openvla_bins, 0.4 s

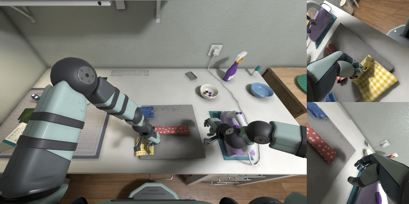R 270 138 636, 1 55 84, 0 -84 55, 33, tips 12 16 104, 18 63 105, 3 62 105, -11 62 102. L -20 222 665, -34 59 73, -94 -19 -29, 0, tips 11 -34 106, 18 -41 105, 3 -42 106, -11 -40 102. Base. Head 0 52. Camera 817, 0 -61 -79

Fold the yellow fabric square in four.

128 128 128 128 128 128 107 128 128 128 128 128 128 128 128 128 128 128 128 128 128 128 128 128 128 23 127 134 129 128 120 129 128 124 129 128 125 128 128 128 128 128 128
